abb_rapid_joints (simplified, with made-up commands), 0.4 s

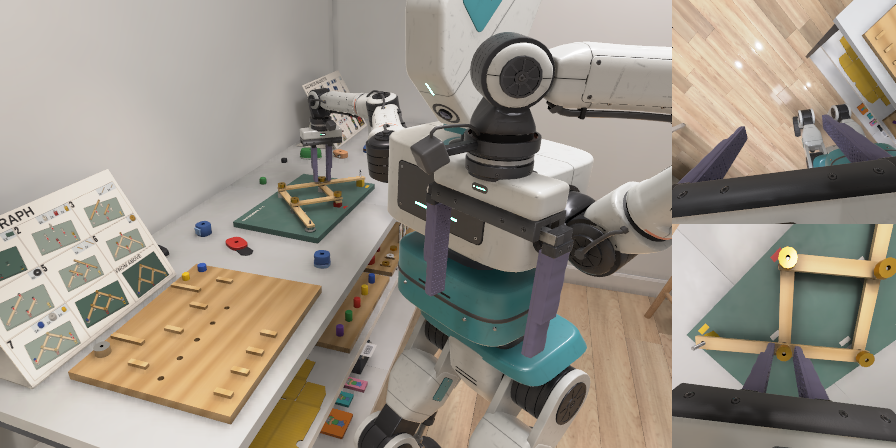R joints 81 132 -94 47 -79 86 -156, -133 -787 849, 0 -1 -100, 94 -33 0, 32. L joints -9 138 37 105 -39 94 -143, 349 268 1107, 0 0 -100, 0 -100 0, 128. Torso joints 271. Base. Camera 749 570 1442, -51 -74 -43, -82 57 -2
T_ROB_R: MoveAbsJ [81.5,131.7,-94.0,47.2,-78.7,86.0,-155.9], v10, fine, tool0;
T_ROB_R: g_MoveTo 32.4;
T_ROB_L: MoveAbsJ [-9.1,138.2,36.7,104.9,-38.5,93.9,-142.9], v10, fine, tool0;
T_ROB_L: g_MoveTo 128.0;
Set_torso [271.2];
Set_base [0.0,0.0,0.0];

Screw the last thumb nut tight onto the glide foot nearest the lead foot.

T_ROB_R: MoveAbsJ [81.5,131.7,-94.1,47.2,-78.7,86.0,-156.2], v10, fine, tool0;
T_ROB_R: g_MoveTo 0.4;
Set_base [-0.2,0.0,0.0];
